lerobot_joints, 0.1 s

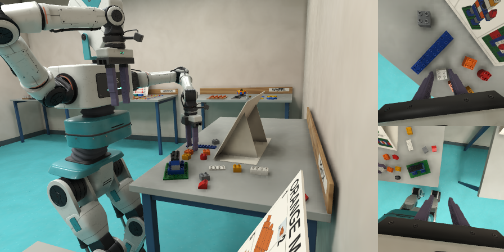R joints 146 47 -110 118 -47 94 -115, 319 -190 313, 0 0 -100, 0 -100 0, 48. L joints 97 60 -113 121 -96 73 115, 377 256 20, 0 0 -100, 81 -59 0, 48. Torso joints 329. Base. Camera 864 -882 411, -39 89 -22, 92 39 -5
{"right_j1.pos": 145.7, "right_j2.pos": 47.1, "right_j3.pos": -109.8, "right_j4.pos": 117.6, "right_j5.pos": -47.4, "right_j6.pos": 94.4, "right_j7.pos": -114.5, "right_grip.pos": 37, "left_j1.pos": 96.8, "left_j2.pos": 59.7, "left_j3.pos": -113.0, "left_j4.pos": 120.7, "left_j5.pos": -95.8, "left_j6.pos": 73.4, "left_j7.pos": 115.1, "left_grip.pos": 37, "t1.pos": 328.8, "forward.pos": 0.0, "left.pos": 0.0, "turn_left.pos": 0.0}

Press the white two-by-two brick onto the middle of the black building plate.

{"right_j1.pos": 145.7, "right_j2.pos": 47.2, "right_j3.pos": -109.8, "right_j4.pos": 117.6, "right_j5.pos": -47.4, "right_j6.pos": 94.4, "right_j7.pos": -114.6, "right_grip.pos": 37, "left_j1.pos": 96.8, "left_j2.pos": 59.7, "left_j3.pos": -113.0, "left_j4.pos": 120.7, "left_j5.pos": -95.7, "left_j6.pos": 73.4, "left_j7.pos": 115.0, "left_grip.pos": 37, "t1.pos": 328.8, "forward.pos": 0.0, "left.pos": 0.0, "turn_left.pos": 0.0}
